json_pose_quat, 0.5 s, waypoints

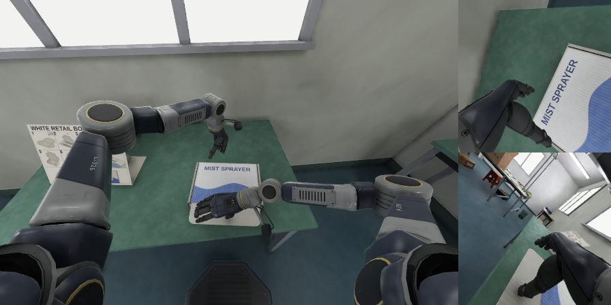R 306 56 883, 4 40 -92, -21 90 38, 96, tips 17 -8 123, 21 104 125, 4 107 125, -13 107 122, -28 104 102. L 574 55 931, -42 29 -86, -74 43 51, 96, tips 15 12 123, 21 -104 125, 4 -106 125, -13 -107 122, -27 -102 103. Base. Head 0 48. Camera 113 0 1453, 67 0 -75, 0 -100 0
{"right": {"position": [0.306, 0.056, 0.883], "rotation": [0.041, -0.099, 0.974, 0.199], "gripper": 0.096, "thumb": [0.017, -0.008, 0.123], "index": [0.021, 0.104, 0.125], "middle": [0.004, 0.107, 0.125], "ring": [-0.013, 0.107, 0.122], "little": [-0.028, 0.104, 0.102]}, "left": {"position": [0.574, 0.055, 0.931], "rotation": [0.115, 0.479, -0.836, -0.242], "gripper": 0.096, "thumb": [0.015, 0.012, 0.123], "index": [0.021, -0.104, 0.125], "middle": [0.004, -0.106, 0.125], "ring": [-0.013, -0.107, 0.122], "little": [-0.027, -0.102, 0.103]}, "base": [0.000, 0.000, 0.000], "head": [0.001, 0.839]}

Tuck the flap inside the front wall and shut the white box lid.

{"right": {"position": [0.308, 0.056, 0.864], "rotation": [0.079, -0.090, 0.972, 0.203], "index": [0.021, 0.105, 0.125]}, "left": {"position": [0.576, 0.018, 0.914], "rotation": [0.175, 0.543, -0.781, -0.253], "thumb": [0.015, 0.013, 0.123], "index": [0.021, -0.105, 0.125], "middle": [0.004, -0.105, 0.126], "little": [-0.028, -0.105, 0.102]}, "head": [0.003, 0.835]}
